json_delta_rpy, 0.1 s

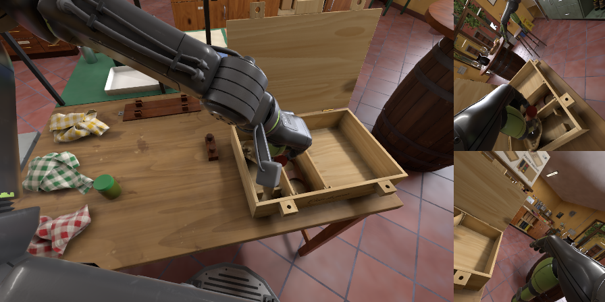R 403 -443 227, 41 4 -91, 90 11 41, 96, tips 15 -12 123, 21 106 124, 4 106 125, -13 107 122, -28 104 102. L 353 -53 186, 17 6 -98, -37 93 -1, 8, tips 16 -31 124, 15 -64 125, 7 -45 63, -10 -43 56, -22 -41 51. Base. Head 10 52. Camera 93 10 525, 61 11 -79, 17 -98 0

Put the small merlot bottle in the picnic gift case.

{"left": {"position": {"x": -1.8, "y": -0.7, "z": -1.7}, "grip": 0.00}}
